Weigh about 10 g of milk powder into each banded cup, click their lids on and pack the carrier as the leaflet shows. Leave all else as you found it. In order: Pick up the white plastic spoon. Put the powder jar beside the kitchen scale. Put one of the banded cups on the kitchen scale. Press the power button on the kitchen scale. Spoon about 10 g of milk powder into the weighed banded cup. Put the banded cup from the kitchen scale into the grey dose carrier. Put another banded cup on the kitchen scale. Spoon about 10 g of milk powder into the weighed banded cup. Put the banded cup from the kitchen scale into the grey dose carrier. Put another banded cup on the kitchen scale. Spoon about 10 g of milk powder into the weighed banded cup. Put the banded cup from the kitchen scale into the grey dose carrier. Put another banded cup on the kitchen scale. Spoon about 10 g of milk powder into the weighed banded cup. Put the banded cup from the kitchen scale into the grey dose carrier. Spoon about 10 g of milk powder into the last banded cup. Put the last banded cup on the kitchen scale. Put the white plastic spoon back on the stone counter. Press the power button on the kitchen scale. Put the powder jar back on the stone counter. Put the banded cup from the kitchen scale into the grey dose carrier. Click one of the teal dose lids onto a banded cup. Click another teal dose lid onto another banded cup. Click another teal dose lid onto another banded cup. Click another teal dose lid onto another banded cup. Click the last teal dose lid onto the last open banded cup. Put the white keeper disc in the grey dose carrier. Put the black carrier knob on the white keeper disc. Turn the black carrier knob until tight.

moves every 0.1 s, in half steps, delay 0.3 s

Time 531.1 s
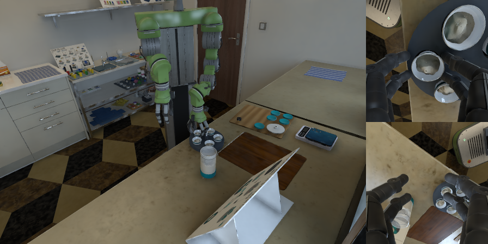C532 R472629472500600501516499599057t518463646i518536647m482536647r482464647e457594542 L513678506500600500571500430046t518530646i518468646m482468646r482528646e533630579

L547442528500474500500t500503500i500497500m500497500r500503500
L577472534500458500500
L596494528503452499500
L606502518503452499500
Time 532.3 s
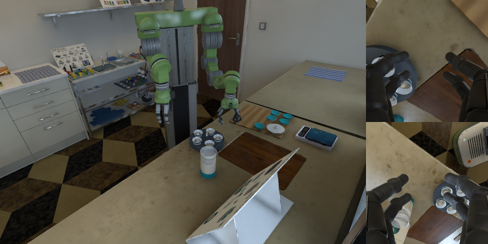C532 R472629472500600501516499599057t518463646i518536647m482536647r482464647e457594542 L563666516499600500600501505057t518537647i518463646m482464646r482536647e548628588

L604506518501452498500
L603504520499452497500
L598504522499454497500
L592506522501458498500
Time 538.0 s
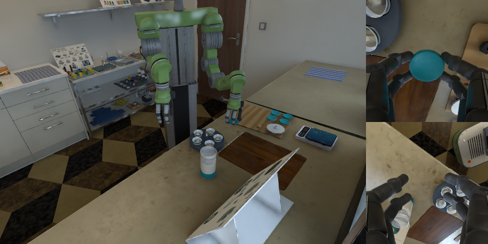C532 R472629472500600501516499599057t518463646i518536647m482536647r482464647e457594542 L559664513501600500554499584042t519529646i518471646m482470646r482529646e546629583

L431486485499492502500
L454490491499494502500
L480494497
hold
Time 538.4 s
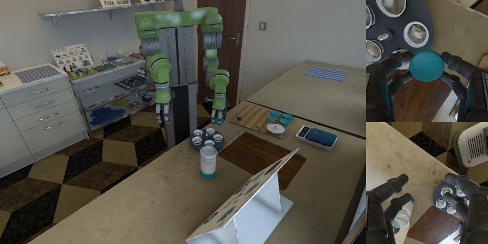C532 R472629472500600501516499599057t518463646i518536647m482536647r482464647e457594542 L538660508500600501546499589042t519529646i518471646m482470646r482529646e540625579

hold
L501500503
hold
L499500502t499487496i501519494m501521494r501480494
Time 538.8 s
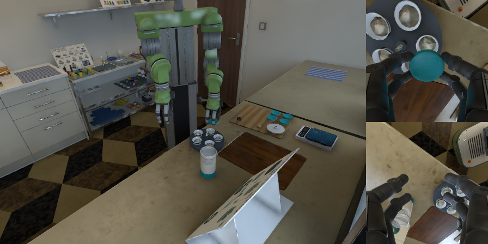C532 R472629472500600501516499599057t518463646i518536647m482536647r482464647e457594542 L534659507500600501544499590042t519529646i518471646m482470646r482529646e540625579

L497512503498500499500t499478493i501531489m501533488r501468488
L494528506t499474490i501537484m501539483r501461483e498518506
L488548511t500473490i501537484m501539483r501461483e497520516
L484560511i501537484m501539483r501462483
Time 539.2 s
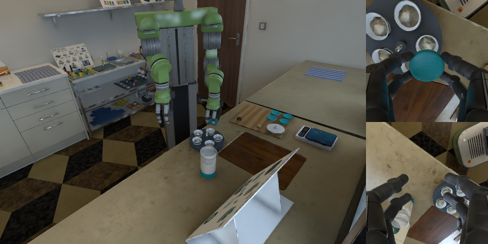C532 R472629472500600501516499599057t518463646i518536647m482536647r482464647e457594542 L534660507500600500544500590041t519528646i518471646m482470646r482529646e539626579

L487552508498500499500i501537484m501538483r501462483
L494534504t499475490i501537484m501539483r501462483
L497524503
L499520502
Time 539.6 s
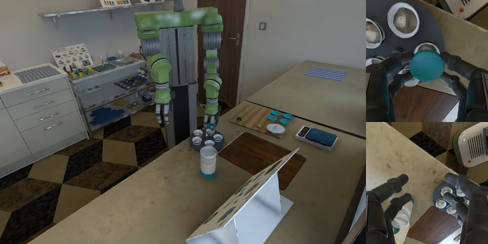C532 R472629472500600501516499599057t518463646i518536647m482536647r482464647e457594542 L531671508500600500544500590039t520527646i518472645m482471646r482529646e539632582

L501518503i501537484m501539483r501461483
L501518503
L501522503i501537484m501538483r501462483
L501526503t498475490i501536484m501538483r501462483
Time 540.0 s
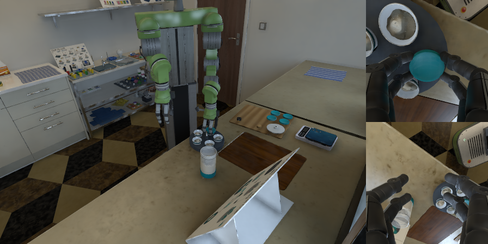C532 R472629472500600501516499599057t518463646i518536647m482536647r482464647e457594542 L531677508500600500544500590038t520526646i518472645m482471646r482529646e539635583

L501526503
L501522503
L501514504
L501502504i500535486m500537485
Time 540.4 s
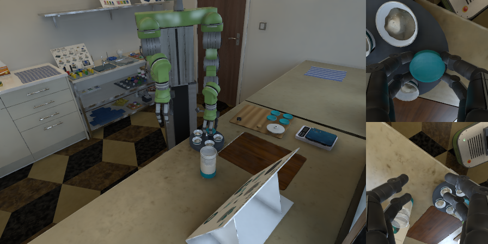C532 R472629472500600500516499599057t518463646i518536647m482536647r482464647e457594542 L531677508500600498544501590039t520527645i518473645m482472645r482529646e539636583

L501486504
L501470504
L499464504
L499470504i500536484
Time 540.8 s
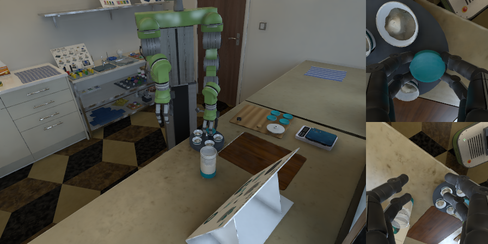C532 R472629471500600501516499599057t518463646i518536647m482536647r482464647e457594542 L531677508500600500544500590039t520528645i518473645m482472645r482529646e539635583

L501482504
L501494503
hold
hold
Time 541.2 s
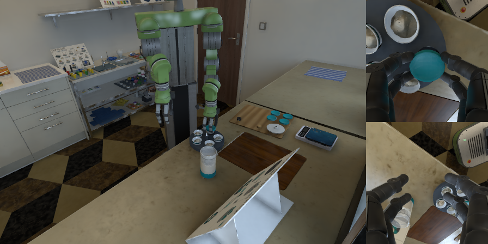C532 R472629472500600501516499599057t518463646i518536647m482536647r482464647e457594542 L531671509500600499544500590039t520527645i518472645m482471645r482529646e539632582

hold
hold
L501498504
hold
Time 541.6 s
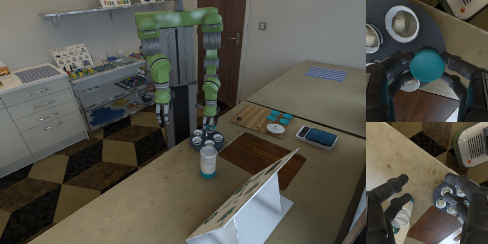C532 R472629471500600501516499599057t518463646i518536647m482536647r482464647e457594542 L531671508500600500544500590039t520527645i518472645m482471645r482529646e539632582

hold
hold
L502514501
L500528500502500501500
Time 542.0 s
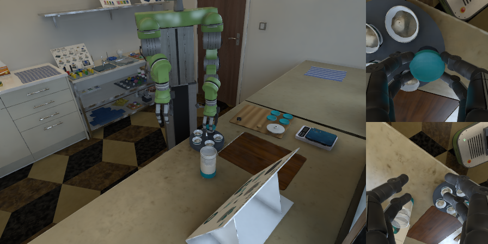C532 R472629472500600501516499599057t518463646i518536647m482536647r482464647e457594542 L531671509500600500544500590039t520527645i518472645m482471645r482529646e539632582

L500528500
L499522502t499480493i500528489m500530489r500470489
L501512503t500493499i500510498m500511498r500489498
Lt500501500i500500501m500500501r500500501
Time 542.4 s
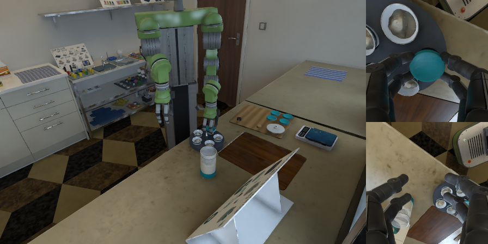C532 R472629472500600501516499599057t518463646i518536647m482536647r482464647e457594542 L531675508500600501544499590039t520527645i518472645m482471645r482529646e539634582

Lt500501500i500499500m500499500r500501500
Lt500501500i500499500m500499500r500501500
Lt500502499i500498499m500499499r500501499
Lm500498500r500502500
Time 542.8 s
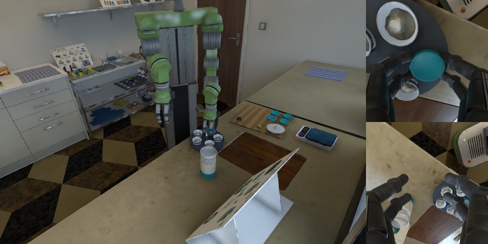C532 R472629472500600501516499599057t518463646i518536647m482536647r482464647e457594542 L531677508500600500544500590043t520530646i518470646m482469646r482531647e539635582

Lt499502500i500498500
Li500499500m500499500r500501500
L499500504
Lt500501500i500499500m500499500
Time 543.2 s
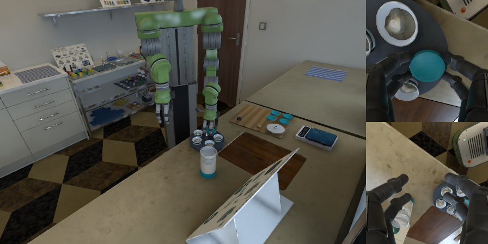C532 R472629472500600501516499599057t518463646i518536647m482536647r482464647e457594542 L531677508500600501544499590047t520532645i518469645m482467646r482533646e539635582

Lt500501501i500498501
hold
L502496501
L502482501t499501500r500501500
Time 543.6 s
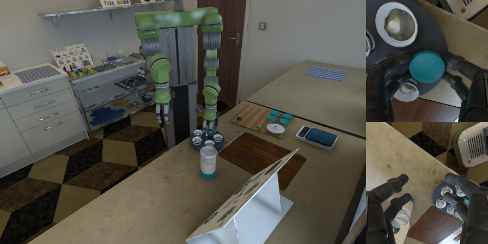C532 R472629472500600501516499599057t518463646i518536647m482536647r482464647e457594542 L531677509500600501544499590050t519533646i518467646m482467646r482534646e539635582

L503468503i500499500
L517456512500494500500m500499500
L539452522500488500500t500503500i500497500m500497500r500503500
L567468533500478500500
L589490542500470500500
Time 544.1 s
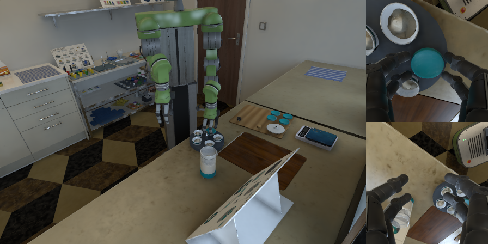C532 R472629472500600501516499599057t518463646i518536647m482536647r482464647e457594542 L531673509500600500543500590052t518534647i518466646m482467646r482534646e539632583

L599500546500468500500
L599502546500468500500
L597502545503468499500
L597502545503466499500
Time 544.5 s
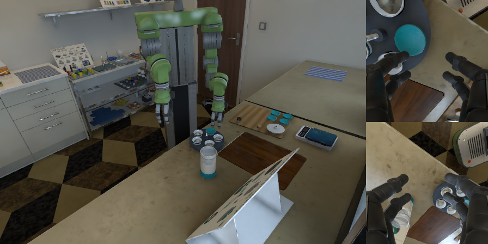C532 R472629472500600501516499599057t518463646i518536647m482536647r482464647e457594542 L550667517499600499524501597057t518537647i518463646m482464646r482537646e544631590

L597502545501466498500
L599502546501468498500
L598500547501468498500
L598500547501468498500
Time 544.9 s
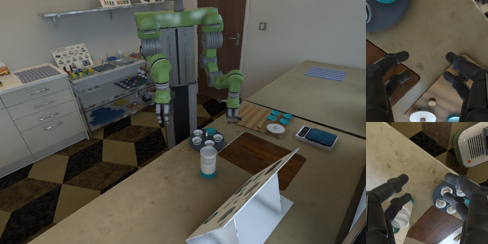C532 R472629472500600501516499599057t518463646i518536647m482536647r482464647e457594542 L568668525499600500502500600058t518537647i518463646m482464646r482537646e548632595

L599502546501466498500
L597502545503466499500
L597500545503468499500
L597500545501468498500
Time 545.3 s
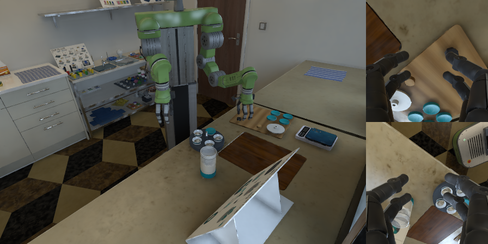C532 R472629472500600501516499599057t518463646i518536647m482536647r482464647e457594542 L590668534499600499478501598058t518537647i518463646m482464646r482537646e553632597

L597500545499468497500
L596500547501468498500
L596500547501468498500
L595500544501468498500
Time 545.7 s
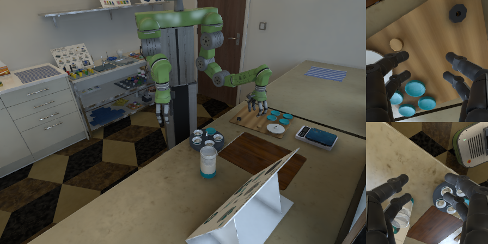C532 R472629472500600501516499599057t518463646i518536647m482536647r482464647e457594542 L611668543499600500455500589058t518537647i518463646m482464646r482537646e562632595

L593500544501468498500
L588498540501470498500
L568498531499478496500
L542498520499486496500
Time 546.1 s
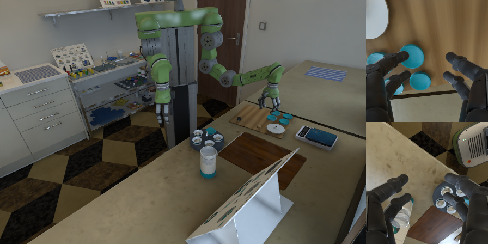C532 R472629472500600501516499599057t518463646i518536647m482536647r482464647e457594542 L632669553499600500435499576058t518537647i518463646m482464646r482537646e574632594

L518496510501492498500
Le490454505
hold
hold
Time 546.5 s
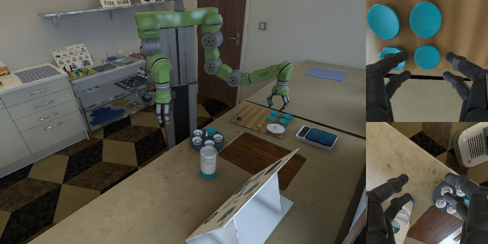C532 R472629472500600501516499599057t518463646i518536647m482536647r482464647e457594542 L645669559499600500424500565058t518537647i518463646m482464646r482537646e581631593

hold
Le485458506
Le485458506
L496498501
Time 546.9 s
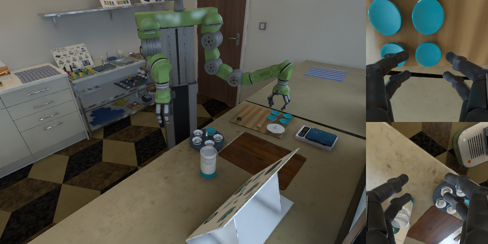C532 R472629472500600501516499599057t518463646i518536647m482536647r482464647e457594542 L645669559500600500424500565058t518537647i518463646m482464646r482537646e581631593

hold
Le485458506
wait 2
L497512503
L494528504e493514502
L496540505e489516509
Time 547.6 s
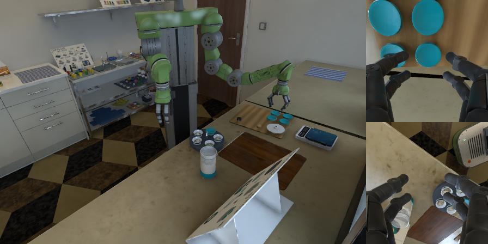C532 R472629472500600501516499599057t518463646i518536647m482536647r482464647e457594542 L645669558500600500424500565058t518537647i518463646m482464646r482537646e581631593

L496546505
L497540503
L497528501499500497500
L497516501
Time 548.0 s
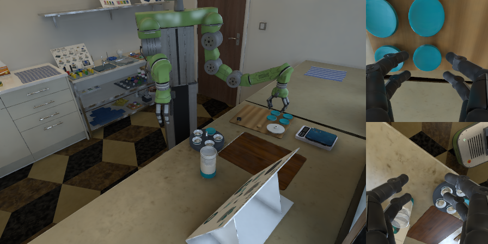C532 R472629472500600501516499599057t518463646i518536647m482536647r482464647e457594542 L645676559499600500424499565058t518537647i518463646m482464646r482537646e579635594

hold
hold
Lt500497500i500503500m500502500r500498500
Lt500492500i500508500m500508500r500492500
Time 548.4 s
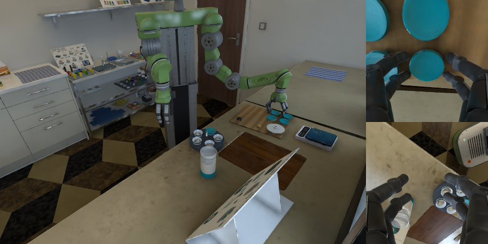C532 R472629472500600501516499599057t518463646i518536647m482536647r482464647e457594542 L644682559500600500424500565058t518537647i518463646m482464646r482537646e578637595

Lt500488500i500512500m500512500r500488500
Lt500489500i500511500m500511500r500489500
Lt500498500i500503500m500503500r500497500
Lt500495498i500509498m500510498r500491498
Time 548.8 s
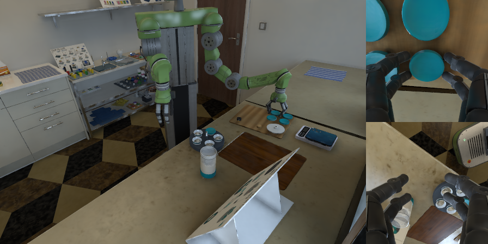C532 R472629472500600501516499599057t518463646i518536647m482536647r482464647e457594542 L644682559500600500424500565045t518530647i518469646m482469646r482531646e578637595

Lt500490496i500516495m500517495r500485495
hold
L497496501r500485496
L497488501i500514496m500515496
L497480501
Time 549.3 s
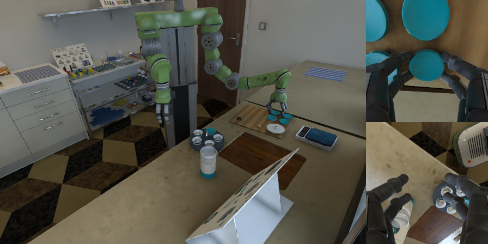C532 R472629472500600501516499599057t518463646i518536647m482536647r482464647e457594542 L644682559500600500424500565042t519529646i518471646m482470646r482530646e578637595

L497470501
L499460502
L499464502
L497476501
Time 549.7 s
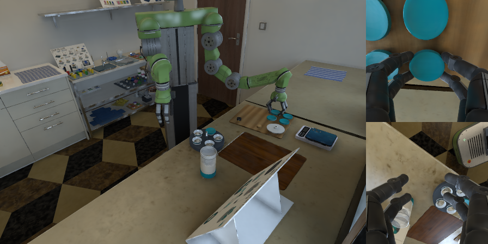C532 R472629472500600501516499599057t518463646i518536647m482536647r482464647e457594542 L644679559500600500424500565041t519529646i518471646m482471646r482530646e578636595

L497488501
hold
hold
L484496492500508500500
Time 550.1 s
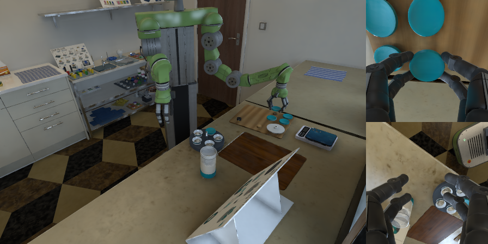C532 R472629472500600501516499599057t518463646i518536647m482536647r482464647e457594542 L644673559501600500424501565041t519529646i518471646m482471646r482530646e579633594

L466494480500522500500
L442490464500540500500
L422488451500552500500
L410486442500560500500
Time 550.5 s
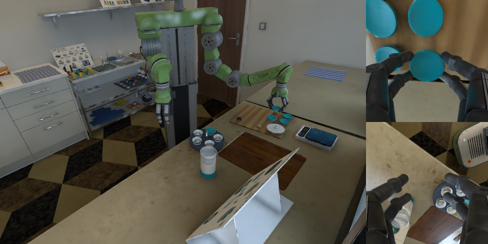C532 R472629472500600501516499599057t518463646i518536647m482536647r482464647e457594542 L642673558500600500427500568041t519529646i518471646m482471646r482530646e577633594

L408486440500564500500
L408488440499564502500
L408488440501564503500
L408488440501564503500
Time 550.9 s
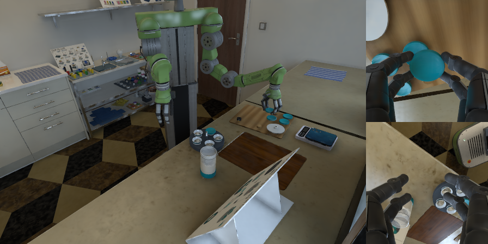C532 R472629472500600501516499599057t518463646i518536647m482536647r482464647e457594542 L626670547501600500460501592041t519529646i518471646m482471646r482530646e567632593

L408488440499564502500
L408486440499564502500
L408486440499564502500
L408486440499564502500
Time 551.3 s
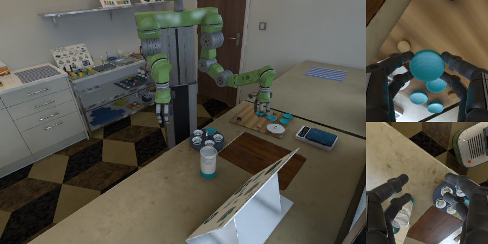C532 R472629472500600501516499599057t518463646i518536647m482536647r482464647e457594542 L606668533501600500507500600041t519529646i518471646m482471646r482530646e560630590

L408488440499564502500
L410488441499562502500
L410486441497562501500
L410486441497564501500
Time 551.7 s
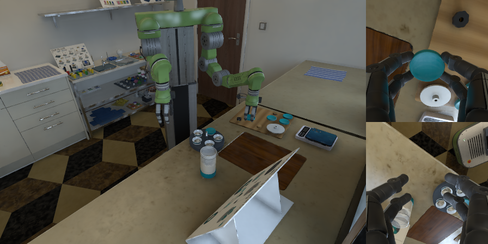C532 R472629472500600501516499599057t518463646i518536647m482536647r482464647e457594542 L586665520500600501553499585041t519529646i518471646m482471646r482530646e554627585

L410486441499564502500
L410486441499564502500
L410486441497562501500
L412486441497562501500
